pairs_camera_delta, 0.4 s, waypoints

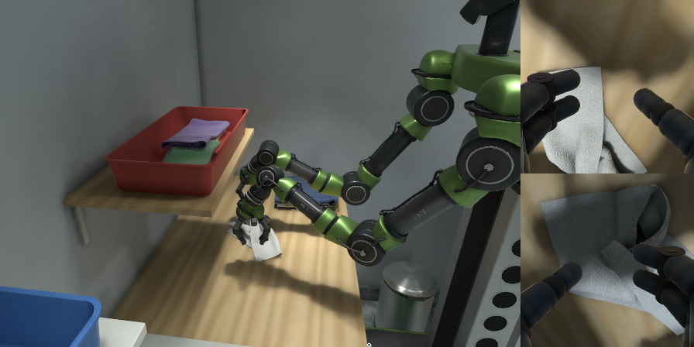R -36 116 1397, 0 91 42, 92 16 -35, 40, tips 0 -29 145, 12 28 147, -12 28 147. L -26 222 1175, 6 91 41, -99 9 -6, 42, tips 0 30 145, 12 -29 146, -12 -29 146. Base. Camera 806, 0 -90 -43

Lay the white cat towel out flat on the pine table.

R: position x=-8 y=+20 z=-5 rotation rx=-0.9 ry=+4.6 rz=-6.8 grip=+1 thumb thumb_x=+0 thumb_y=+0 thumb_z=+0 index index_x=+0 index_y=+0 index_z=+0 middle middle_x=+0 middle_y=+0 middle_z=+0 | L: position x=+0 y=+0 z=+0 grip=-1 thumb thumb_x=+0 thumb_y=+0 thumb_z=+0 index index_x=+0 index_y=+0 index_z=+0 middle middle_x=+0 middle_y=+0 middle_z=+0 | base forward=+0 left=+0 turn_left=+0.0
